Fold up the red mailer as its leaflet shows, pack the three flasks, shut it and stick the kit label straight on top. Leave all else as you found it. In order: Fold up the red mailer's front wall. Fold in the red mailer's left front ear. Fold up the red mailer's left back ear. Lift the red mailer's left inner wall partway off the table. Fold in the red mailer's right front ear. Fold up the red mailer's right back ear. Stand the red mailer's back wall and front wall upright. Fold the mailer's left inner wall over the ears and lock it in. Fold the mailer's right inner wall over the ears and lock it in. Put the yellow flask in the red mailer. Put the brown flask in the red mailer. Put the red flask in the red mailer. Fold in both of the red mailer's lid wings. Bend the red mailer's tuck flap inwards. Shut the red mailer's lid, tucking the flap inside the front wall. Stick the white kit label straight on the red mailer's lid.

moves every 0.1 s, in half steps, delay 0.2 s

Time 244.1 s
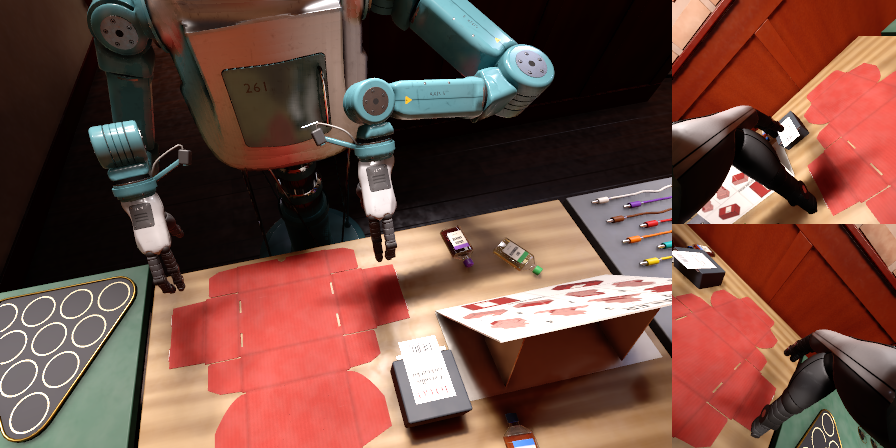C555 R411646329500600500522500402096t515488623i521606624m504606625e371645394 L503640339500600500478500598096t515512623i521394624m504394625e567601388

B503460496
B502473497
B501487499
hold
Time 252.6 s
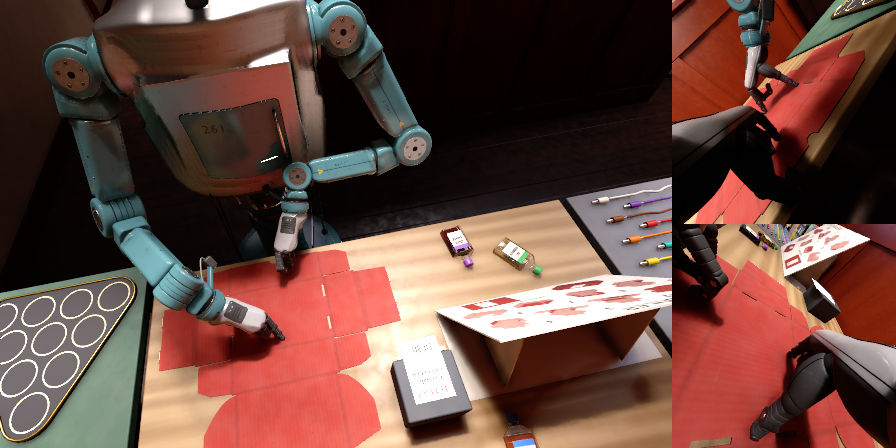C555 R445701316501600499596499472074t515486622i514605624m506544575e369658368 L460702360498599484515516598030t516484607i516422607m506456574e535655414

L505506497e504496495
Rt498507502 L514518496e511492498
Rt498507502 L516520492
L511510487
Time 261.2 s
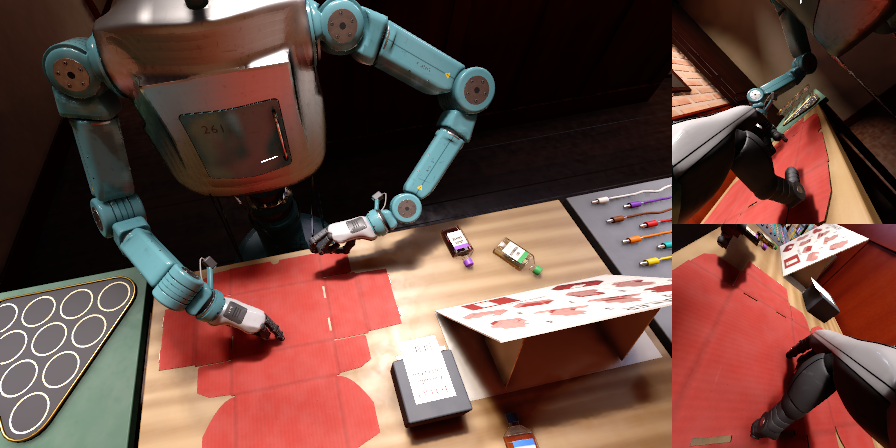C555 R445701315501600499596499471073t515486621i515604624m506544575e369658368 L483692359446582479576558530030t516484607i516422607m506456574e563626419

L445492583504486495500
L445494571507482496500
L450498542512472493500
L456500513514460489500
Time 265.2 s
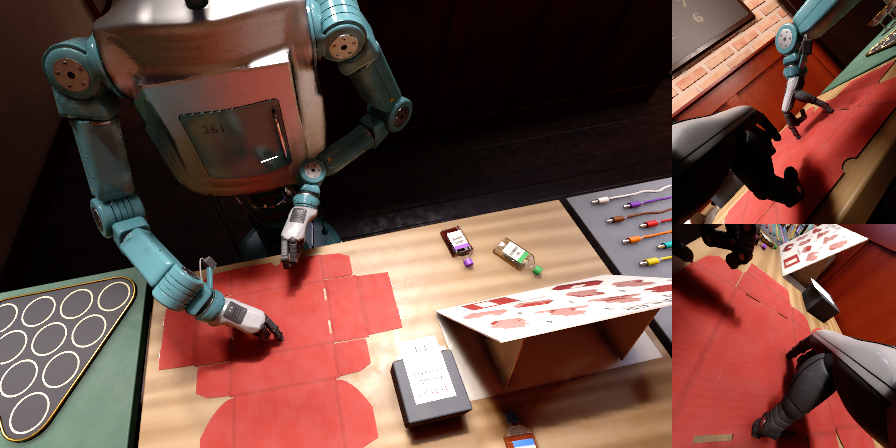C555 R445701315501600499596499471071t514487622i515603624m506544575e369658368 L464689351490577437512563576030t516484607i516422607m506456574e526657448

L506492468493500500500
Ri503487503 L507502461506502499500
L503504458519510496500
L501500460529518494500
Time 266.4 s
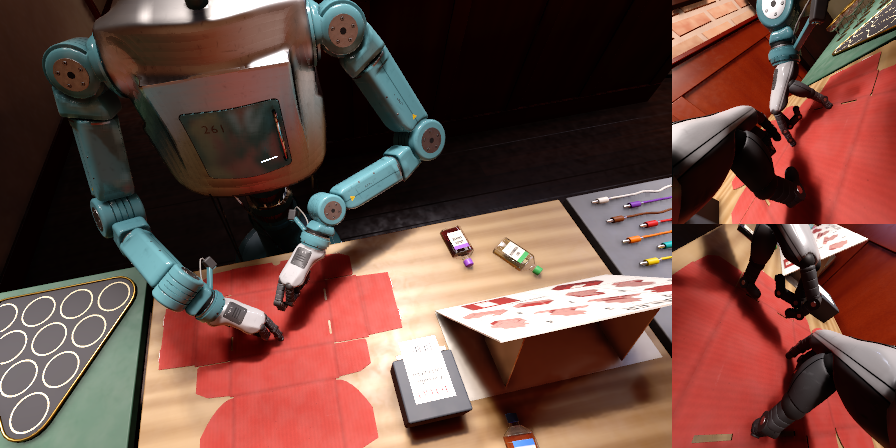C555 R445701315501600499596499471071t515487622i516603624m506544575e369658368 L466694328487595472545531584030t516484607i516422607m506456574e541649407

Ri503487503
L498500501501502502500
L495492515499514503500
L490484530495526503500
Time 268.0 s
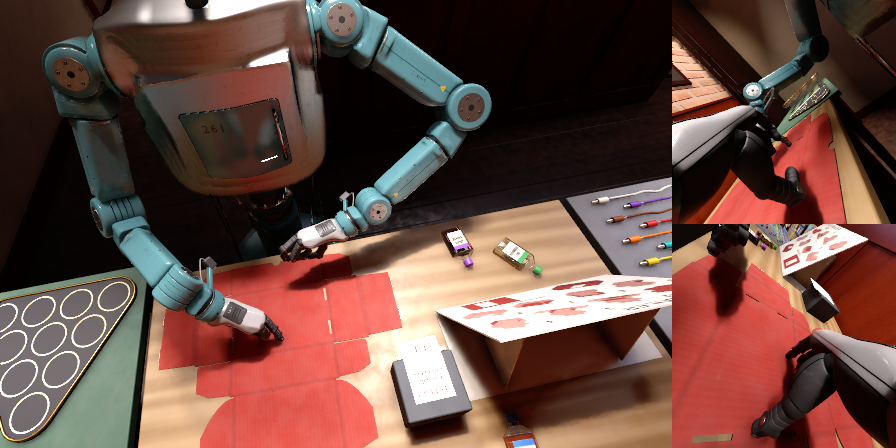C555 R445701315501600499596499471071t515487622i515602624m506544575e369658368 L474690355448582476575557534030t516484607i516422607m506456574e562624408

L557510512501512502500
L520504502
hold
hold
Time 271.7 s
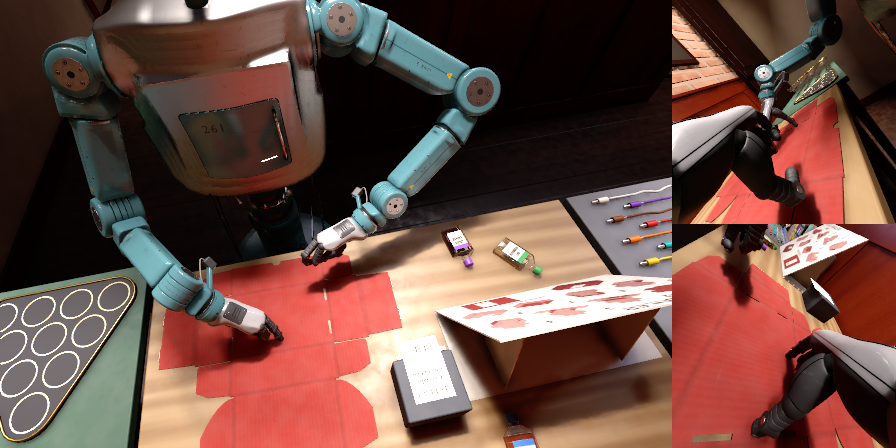C555 R445701315501600499596499471071t515487622i516602625m506544575e369658368 L477690350465590475565543563030t516484607i516422607m506456574e562627416

L459506506518446484500e428596551
L454508532518446484500
L454512540518446484500
L455520534517448485500
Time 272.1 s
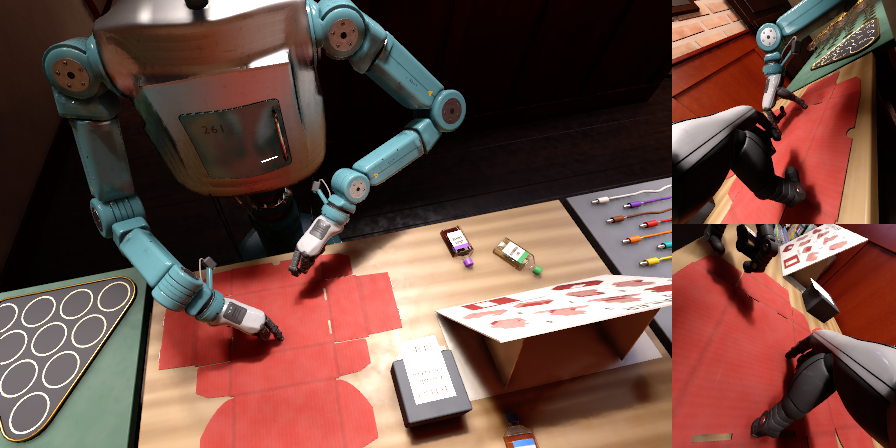C555 R445701315501600499596499471071t515487622i516602625m506544575e369658368 L470692352483596478543528586030t516484607i516422607m506456574e548646427

L465546523512462488500
L478566513506478491500
L490550506504490495500
hold
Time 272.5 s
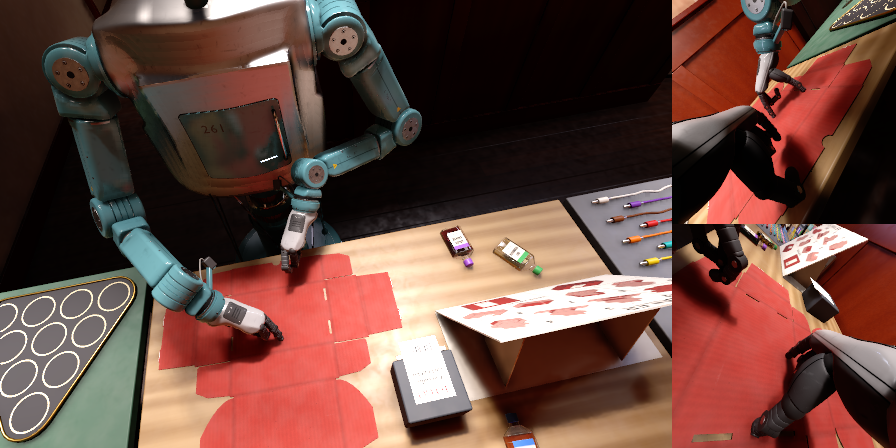C555 R445701315501600499596499471071t515488622i516602625m506544575e369658368 L464702358497599484518516597030t516484607i516422607m506456574e528659434

hold
Ri502488503
hold
L501502497
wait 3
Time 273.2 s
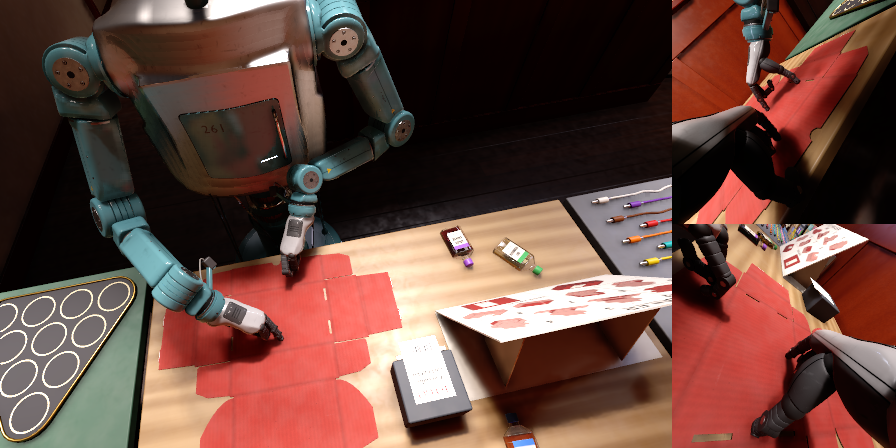C555 R445701315501600499596499471071t515488622i516602625m506544575e369658368 L463703358497599484518516597030t516484607i516422607m506456574e527659435

hold
L501510497
L501518495
L503514489
L504506484
L505506481e504502484
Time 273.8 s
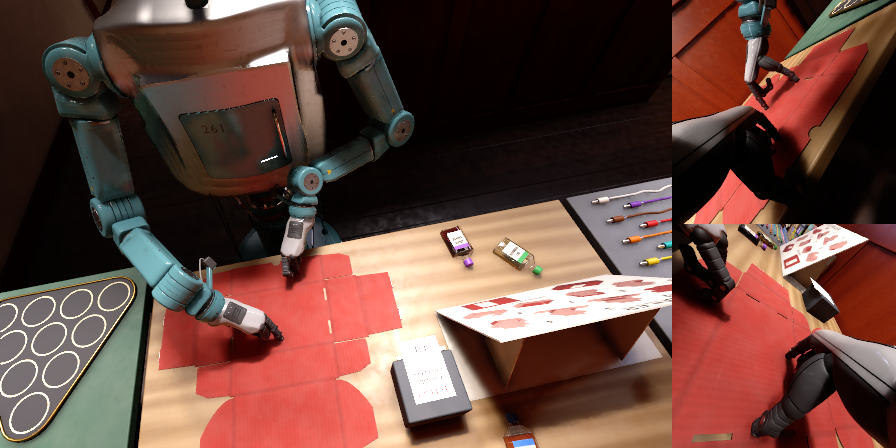C555 R445701315501600499596499471071t515488622i516602625m506544575e369658368 L464704357497599484518516597030t516484607i516422607m506456574e527659434

L502504485497500499500t499501500e504500488
L503496486483500503500
L503484486469500507500t499499500
L506472487464500506500t498497499
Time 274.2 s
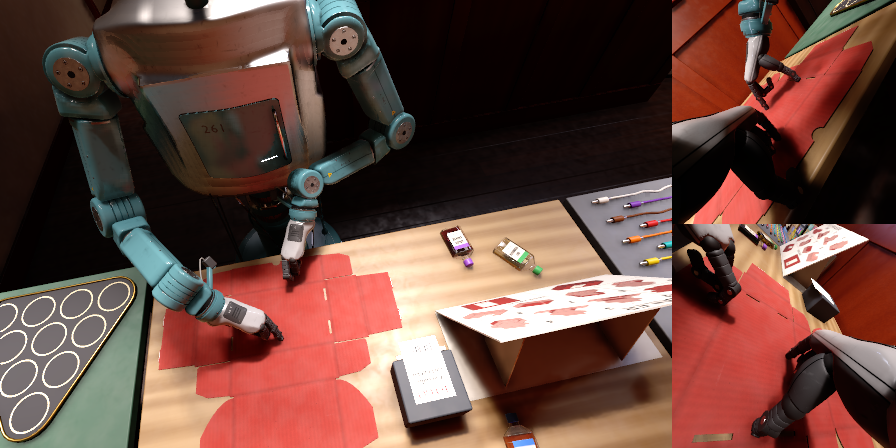C555 R445701315501600499596499471071t515488622i515602625m506544575e369658368 L464703355497598481518519597033t517487608i516422607m506456574e528659434

L503462486464500506500t498495498
L502458485462500507500
Rt502504501 L504458479460500508500t498494497
L502466485465500507500t500499499
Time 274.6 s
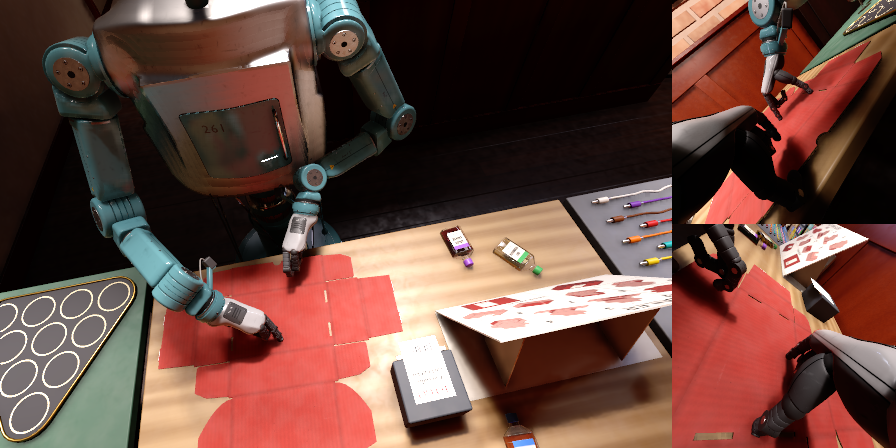C555 R445701315501600499596499471070t515488622i515602625m506544575e369658368 L464698354493591460516541590033t516487608i516422607m506456574e528657442

L503468486466500506500t501501500e491498527
L506474482471500506500t501502501e490500515
L506482475477500505500
L505492469491500501500
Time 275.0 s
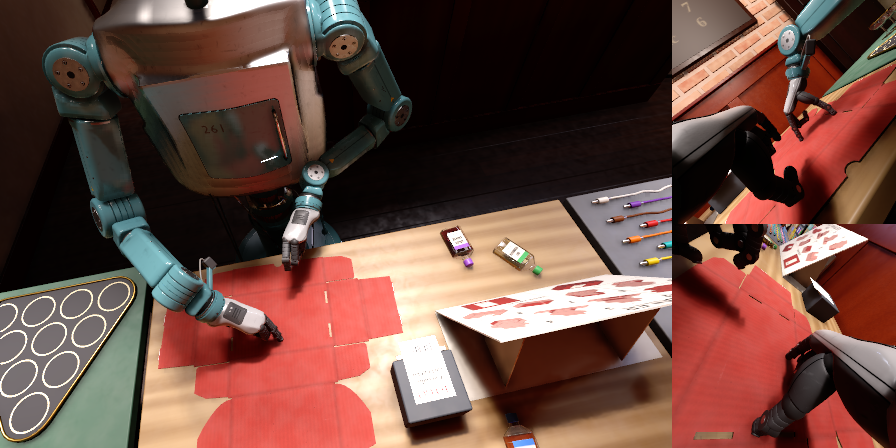C555 R445701315501600499596499471070t515488622i515601625m506544575e369658368 L465689348489576436514565575030t516484607i516422607m506456574e526657448

L505502462506502499500
Ri504488503 L504502460521510496500
L501498460529518494500
Rt502504501 L499500456530524491500
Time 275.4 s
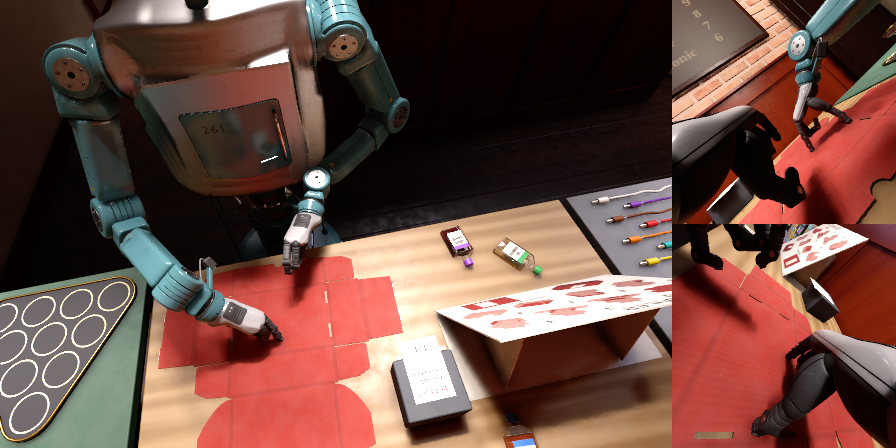C555 R445701315501600499596499471069t515488622i515601625m506544575e369658368 L466688342488576436514565574030t516484607i516422607m506456574e528658441

L500508451529526490500
L502516450529524490500
Rt502504501 L503522454527522491500
L499524463525522492500
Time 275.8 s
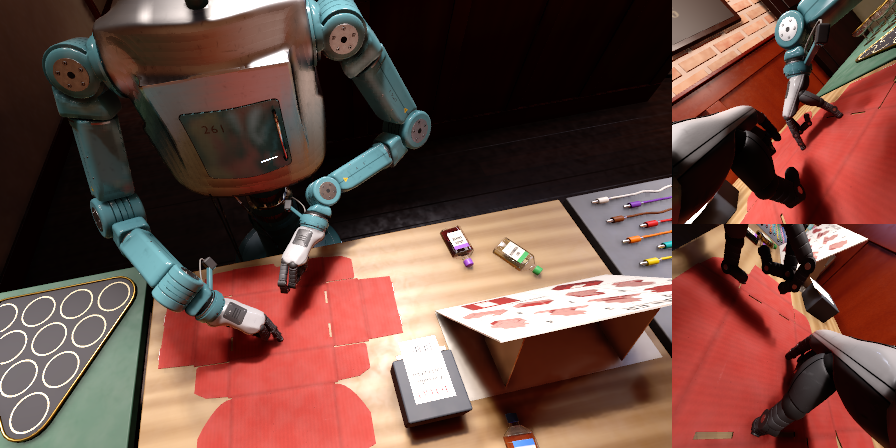C555 R445701314501600499596499471070t515488622i515601625m506544575e369658368 L466690332484589458534545583030t516484607i516422607m506456574e539653418

Ri504489502 L500522472523520491500
L501514486515512493500
L500506496
hold
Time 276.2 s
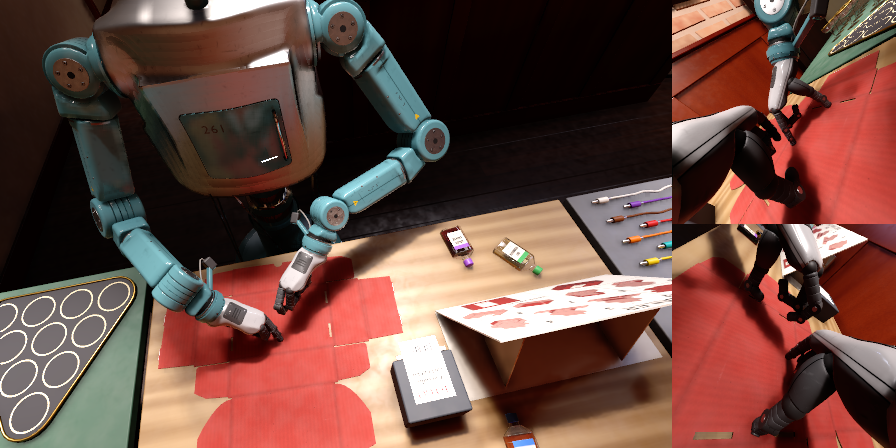C555 R445701314501600499596499471070t515488622i515601625m506544575e369658368 L466694327486595473547530583030t516484607i516422607m506456574e543646403

L498498501499502503500
L495490515498514504500
L492484529495526503500
L490482537493530504500
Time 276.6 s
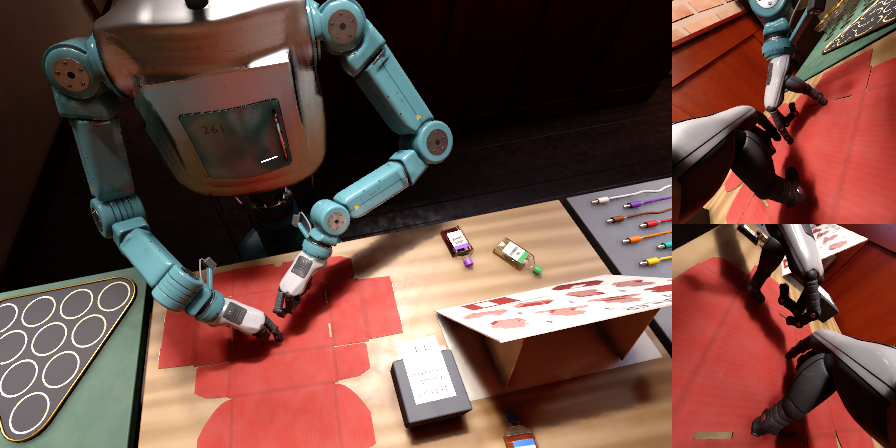C555 R445701314501600499596499471069t515489623i516602625m506544575e369658368 L466693328484595474550531581030t516484607i516422607m506456574e544645403

L489484539491532508500
L489490544490532511500
L490494546489530513500
L491500547489528516500
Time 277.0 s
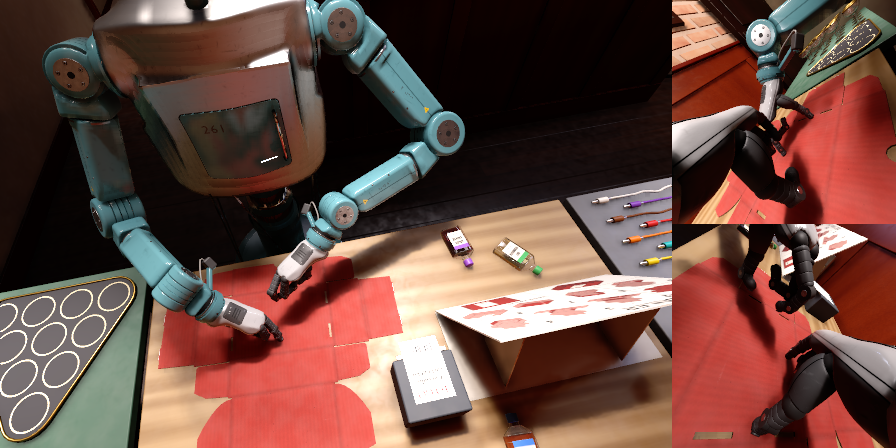C555 R445701314501600499596499471069t515489623i516602625m506544575e369658368 L463690337473592472566539565030t516484607i516422607m506456574e551639405

L496504547489530516500
L516504546490530515500
L541502541492528514500
L563504534496526512500
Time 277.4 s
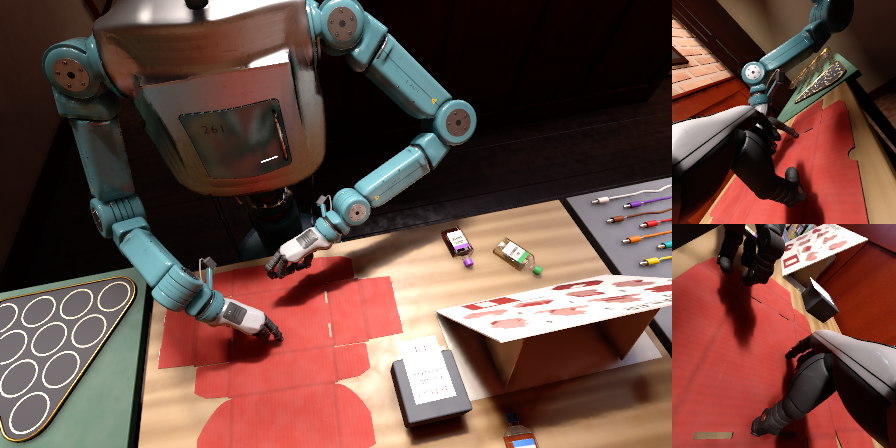C555 R445701314501600499596499471069t515489623i516602625m506544575e369658368 L462689346459587472572550548030t516484607i516422607m506456574e557633407

L578508528498524508500
L591514522499522505500e524450502
L590514518499518503500
Rt502504501 L558510511501512502500
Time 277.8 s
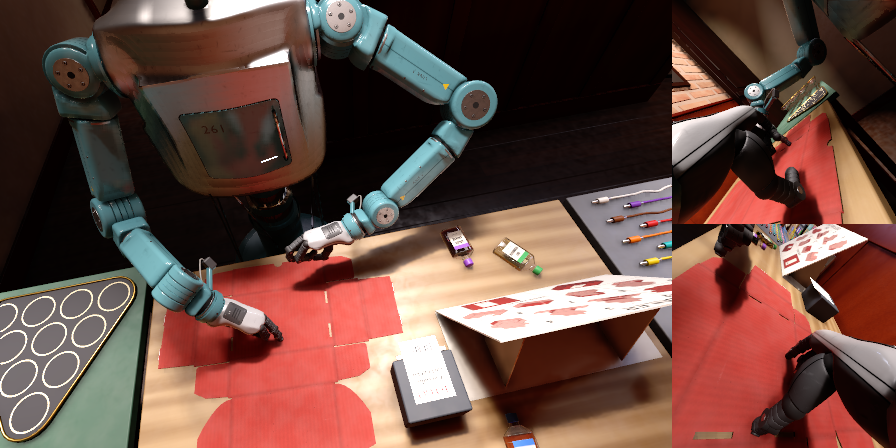C555 R445701314501600499596499471069t515489623i516601625m506544575e369658368 L475690354448582477575557533030t516484607i516422607m506456574e563620406

hold
Rt503504501
hold
hold
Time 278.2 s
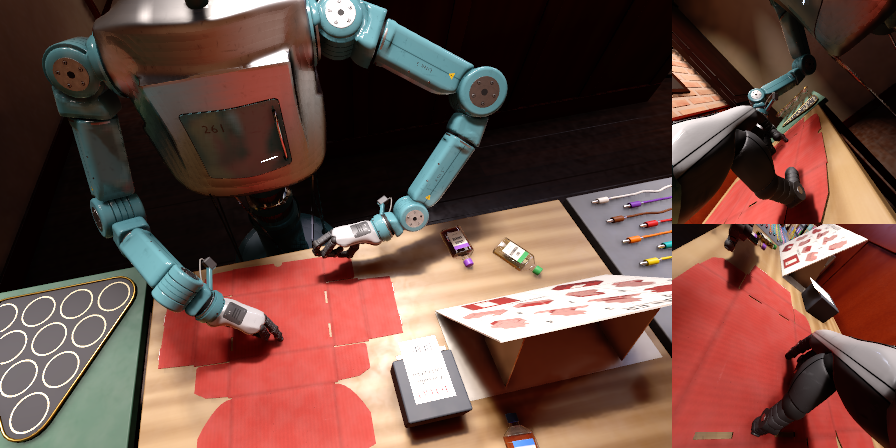C555 R445701314501600499596499471069t515488623i516601625m506544575e369658368 L485691356445581480577558527030t516484607i516422607m506456574e565618407

hold
hold
hold
Ri503489503
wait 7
Ri502489502
hold
hold
hold
Rt503503500
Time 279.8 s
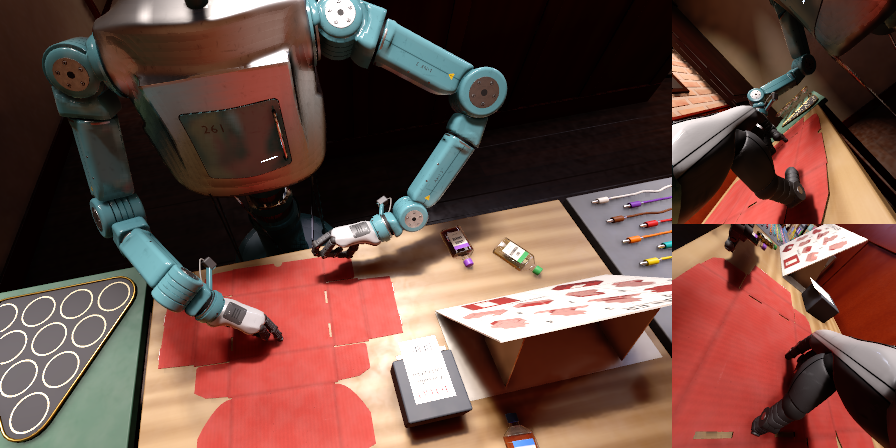C555 R445701315501600499596499471069t515489623i515601625m506544575e369658368 L485692356445582480577558527030t516484607i516422607m506456574e565618407

hold
hold
Rt504504501
hold
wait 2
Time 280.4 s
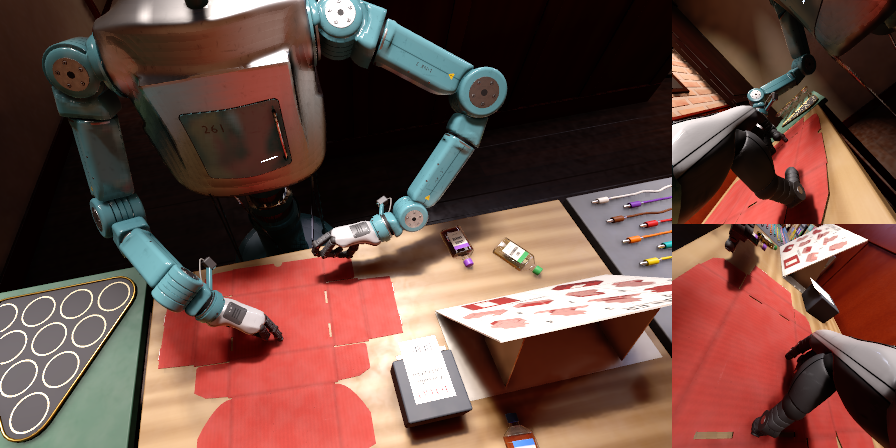C555 R445701315501600499596499472069t515488622i515601625m506544575e369658368 L485692356445582480577558527030t516484607i516422607m506456574e565618407

Rt503505501
Ri503489503
hold
Rt503504501
hold
L495500491502490496500
L482494478511470491500
L470490467517454485500
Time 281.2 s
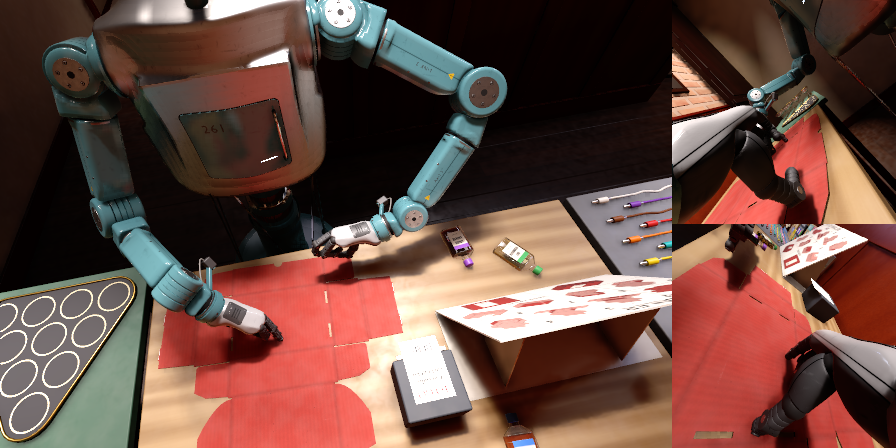C555 R445701315501600499596499471069t515488622i515601625m506544575e369658368 L484691355448583479576556532030t516484607i516422607m506456574e565618407

L467492461518450484500
L468496466518452484500
L468500475518452484500
Rt504504500 L465504493516450483500e444596555
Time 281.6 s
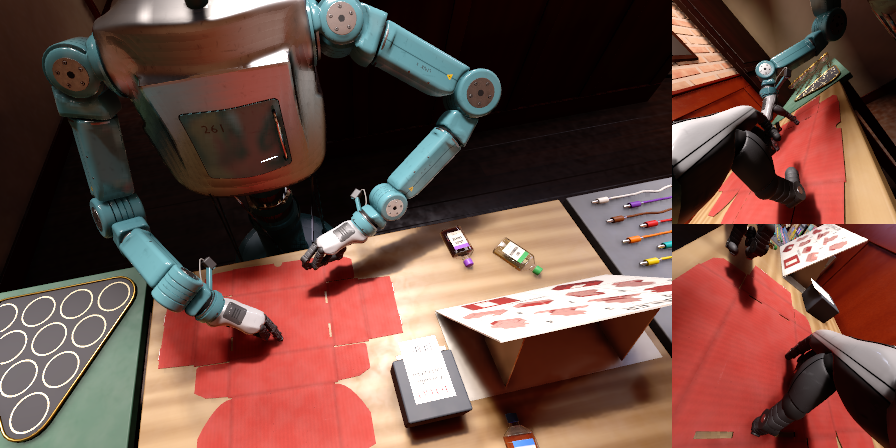C555 R445701315501600499596499471069t515489622i515601625m506544575e369658368 L478690348464590476567543561030t516484607i516422607m506456574e562626414

L459508518516448483500
L455508534516446483500
Rt504505501 L455512537517446482500
L460526531515452486500
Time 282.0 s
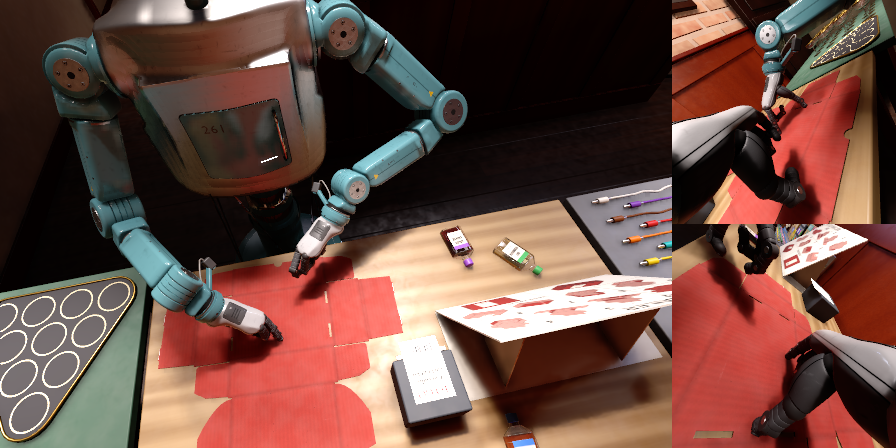C555 R445701315501600499596499472069t515488622i515601625m506544575e369658368 L470692352486597479540525588030t516484607i516422607m506456574e549646425

L470554520510466489500
L481564511508480493500
L491540505
hold
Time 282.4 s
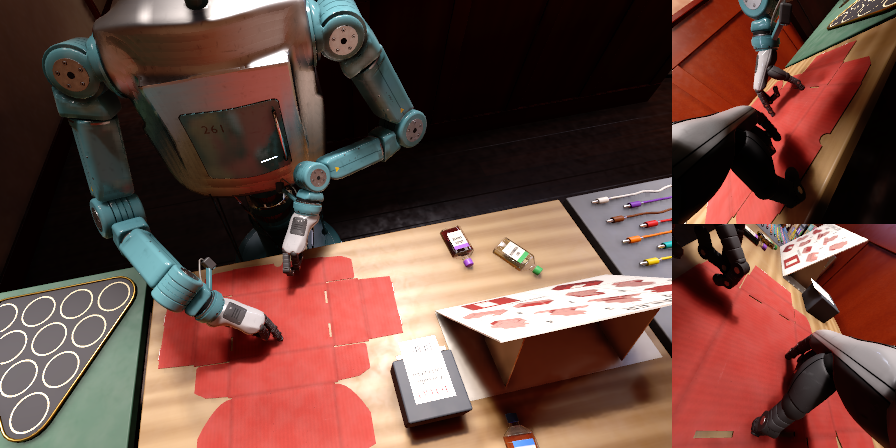C555 R445701315501600499596499472069t515488622i516601625m506544575e369658368 L465702357497599485520516597030t516484607i516422607m506456574e531658431

hold
hold
hold
Rt503504501
L501502497
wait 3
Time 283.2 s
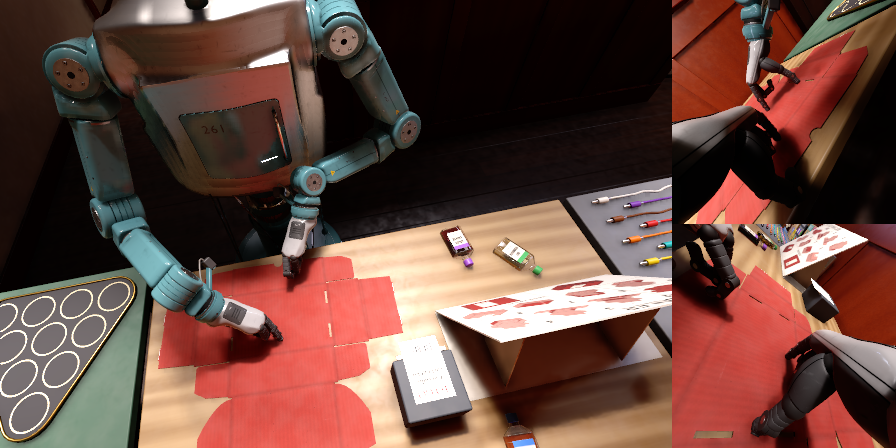C555 R445701315501600499596499472069t515488622i516601625m506544575e369658368 L465703357497599484520516597030t516484607i516422607m506456574e530658432

Rt504504501
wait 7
Ri502489502
hold
hold
hold
Rt504504500
hold
hold
hold
Rt504504501
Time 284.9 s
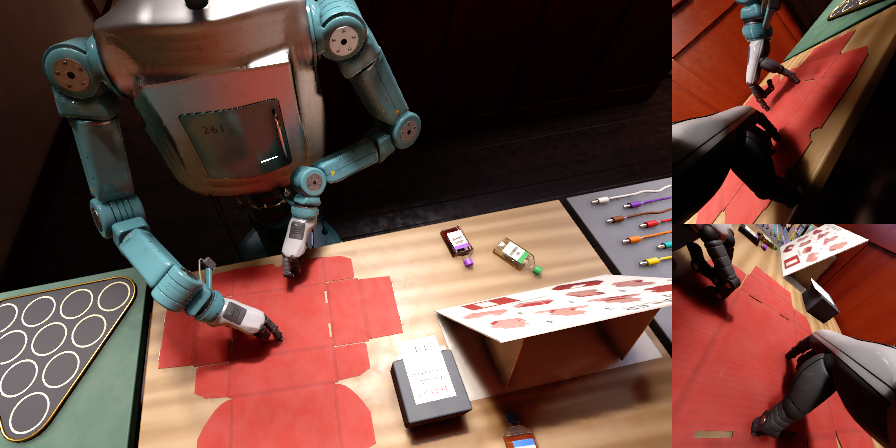C555 R445701315501600499596499472070t515488622i515601625m506544575e369658368 L465703357497599484520516597030t516484607i516422607m506456574e530658432

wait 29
Ri503489503
R494532509 L501510497
L501520497
R495534510
L502510499
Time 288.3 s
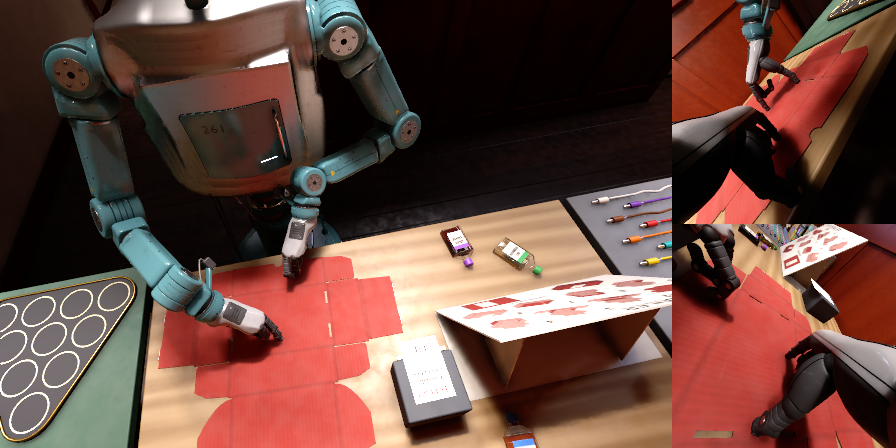C555 R445701315501600499596499472069t516488622i516601625m506544575e369658368 L465704356497599484520516597030t516484607i516422607m506456574e530658432

Ri502489502
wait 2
Lt501501500
hold
Lt501502500
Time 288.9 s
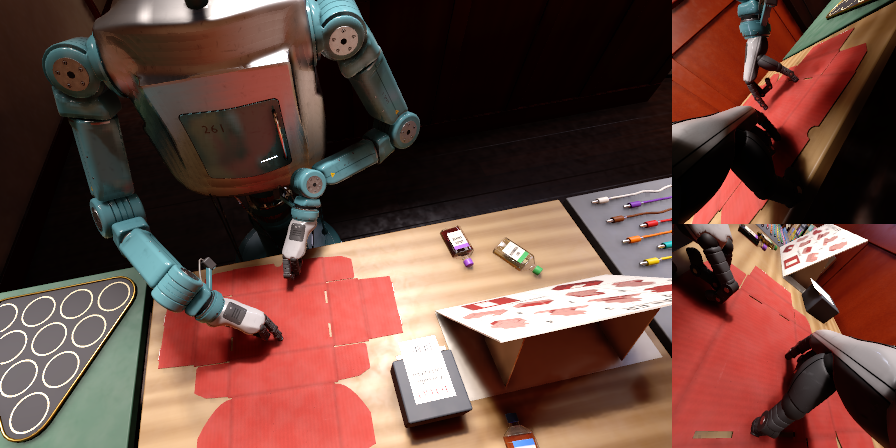C555 R445701315501600499596499472070t516488622i516601625m506544575e369658368 L465704356497599485521515597030t516484607i516422607m506456574e530658431

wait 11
Ri502489502
hold
hold
Lt501502500
hold
Lt501502501
hold
Ri501489503
hold
hold
hold
Ri502489502
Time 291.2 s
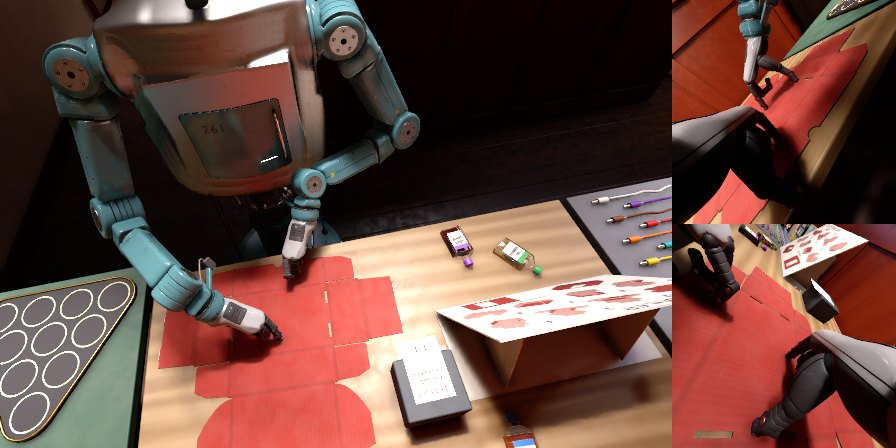C555 R445701315501600499596498472070t515488622i515601625m506544575e369658368 L465704356497599485521515597031t516485607i516422607m506456574e530658431

hold
Lt502502500
hold
hold
hold
hold
Lt501502500
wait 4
L503508493494500501500e505496504
L503504489488500503500e506496506
Ri503489503 L503504486487500501500
L504504488489500502500
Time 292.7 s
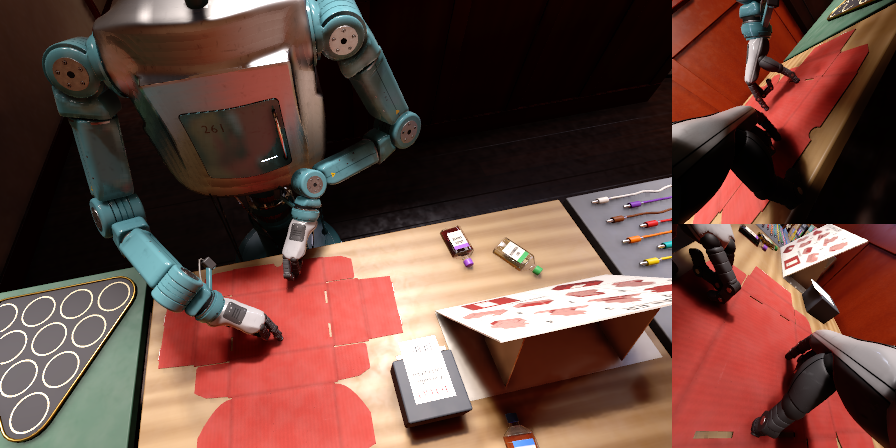C555 R445701315501600498596498472070t515488622i515601625m506544575e369658368 L465704355496598481521519596032t517486607i516422607m506456574e531658432

L504506491492500502500
Lt499499499
hold
Ri502490502 Lt498498499
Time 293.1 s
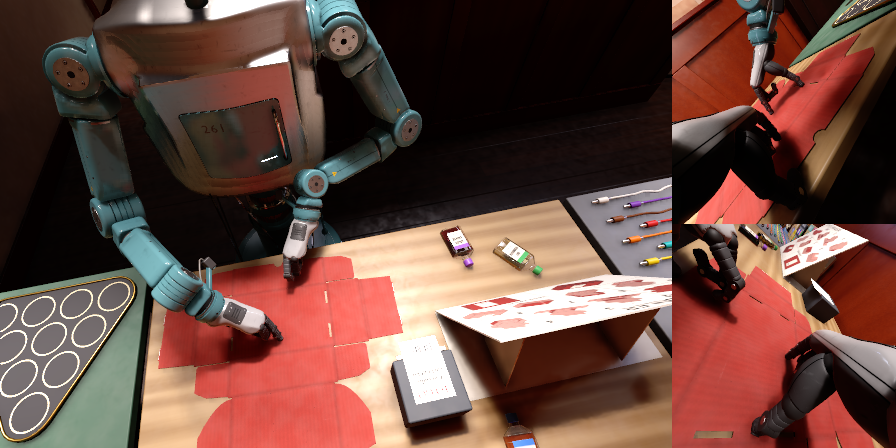C555 R445701315501600498596499472069t515488622i516601625m506544575e369658368 L465703354495597477520524595032t517486608i516422607m506456574e531658433

Lt498498499
L503508493t498498499
Lt498498499
Lt498498499
Lt498498499
hold
Ri503489502 Lt498498499
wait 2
L504504491495500499500t498498499
Ri502489503 L504500491491500501500
